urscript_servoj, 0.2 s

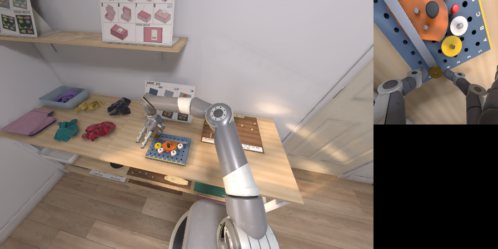R joints -13 67 68 72 -87 93 -97, 510 500 72, -3 2 -100, -84 54 4, 35, tips 0 -30 176, 30 124 157, 0 28 178, -30 124 157. Torso joints 647. Base. Camera 19 174 757, 67 15 -72, 21 -98 0
servoj([-0.2355, 1.1733, 1.1941, 1.2553, -1.5127, 1.6159, -1.7013])
rq_move(197)
set_thumb([0.000, -0.030, 0.176])
set_index([0.030, 0.124, 0.157])
set_middle([0.000, 0.028, 0.178])
set_ring([-0.030, 0.124, 0.157])
set_torso([0.647])
set_base([0.000, 0.000, 0.0000])

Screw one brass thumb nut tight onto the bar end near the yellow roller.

servoj([-0.2487, 1.1783, 1.1882, 1.2337, -1.5178, 1.6400, -2.1033])
rq_move(206)
set_thumb([0.000, -0.026, 0.176])
set_middle([0.000, 0.024, 0.178])
set_torso([0.648])
